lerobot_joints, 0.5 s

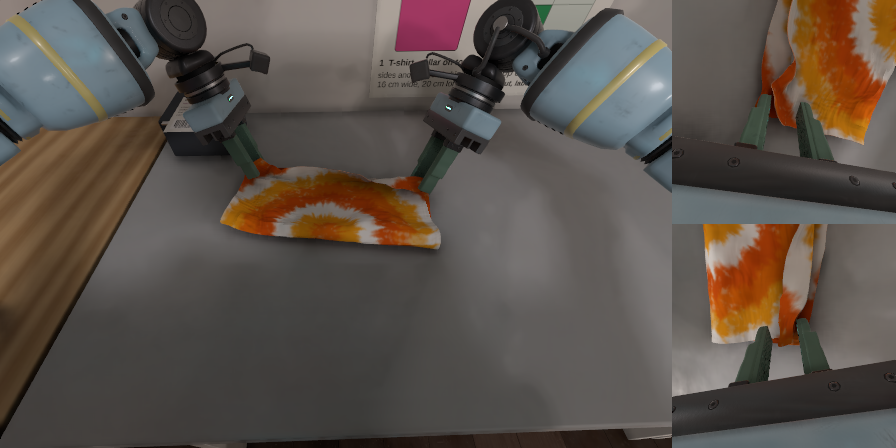R joints 120 27 -75 64 -70 99 -53, 597 -138 34, -31 39 -87, 95 13 -28, 28. L joints 126 25 -83 62 108 -91 -54, 634 138 33, -15 -34 -93, -99 5 14, 28. Torso joints 259. Base. Head 0 50. Camera 235 0 355, 64 0 -77, 0 -100 0
{"right_j1.pos": 120.1, "right_j2.pos": 26.6, "right_j3.pos": -74.5, "right_j4.pos": 64.4, "right_j5.pos": -70.2, "right_j6.pos": 99.2, "right_j7.pos": -52.8, "right_grip.pos": 25, "left_j1.pos": 125.8, "left_j2.pos": 25.3, "left_j3.pos": -83.3, "left_j4.pos": 62.0, "left_j5.pos": 108.1, "left_j6.pos": -90.6, "left_j7.pos": -53.6, "left_grip.pos": 26, "t1.pos": 259.1, "forward.pos": 0.0, "left.pos": 0.0, "turn_left.pos": 0.0, "pan.pos": 0.0, "tilt.pos": 50.0}

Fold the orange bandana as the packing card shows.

{"right_j1.pos": 122.4, "right_j2.pos": 24.0, "right_j3.pos": -74.9, "right_j4.pos": 59.0, "right_j5.pos": -73.3, "right_j6.pos": 98.0, "right_j7.pos": -54.8, "right_grip.pos": 36, "left_j1.pos": 127.7, "left_j2.pos": 23.7, "left_j3.pos": -83.3, "left_j4.pos": 59.7, "left_j5.pos": 106.3, "left_j6.pos": -90.9, "left_j7.pos": -53.6, "left_grip.pos": 37, "t1.pos": 259.1, "forward.pos": 0.0, "left.pos": -0.1, "turn_left.pos": 0.0, "pan.pos": 0.0, "tilt.pos": 49.8}
